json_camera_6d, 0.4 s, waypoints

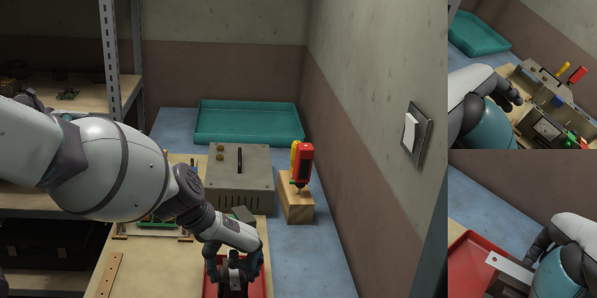R 20 260 915, -4 87 49, 100 1 5, 34, tips 20 21 153, 22 94 155, 9 56 78. L -412 -20 1369, 54 70 -47, -80 25 -55, 105, tips 21 5 153, 30 -121 155, 6 -121 154. Base. Camera 1549, 3 -89 -45
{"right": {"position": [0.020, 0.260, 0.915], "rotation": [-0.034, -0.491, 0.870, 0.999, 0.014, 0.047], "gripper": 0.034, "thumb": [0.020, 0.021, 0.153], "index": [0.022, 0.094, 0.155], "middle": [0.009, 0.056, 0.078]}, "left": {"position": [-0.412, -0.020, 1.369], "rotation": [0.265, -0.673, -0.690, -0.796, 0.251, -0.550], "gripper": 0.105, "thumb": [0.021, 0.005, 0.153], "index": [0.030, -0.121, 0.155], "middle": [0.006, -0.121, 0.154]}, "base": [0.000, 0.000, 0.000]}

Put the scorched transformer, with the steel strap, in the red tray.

{"right": {"position": [0.022, 0.264, 0.913], "rotation": [-0.008, -0.491, 0.871, 0.999, 0.026, 0.024], "gripper": 0.019, "thumb": [0.025, 0.057, 0.144], "index": [0.027, 0.059, 0.145], "middle": [0.009, 0.056, 0.078]}, "left": {"position": [-0.413, -0.021, 1.369], "rotation": [0.264, -0.673, -0.690, -0.796, 0.251, -0.550], "gripper": 0.105, "thumb": [0.021, 0.005, 0.153], "index": [0.030, -0.121, 0.155], "middle": [0.006, -0.121, 0.154]}, "base": [0.000, 0.000, 0.000]}
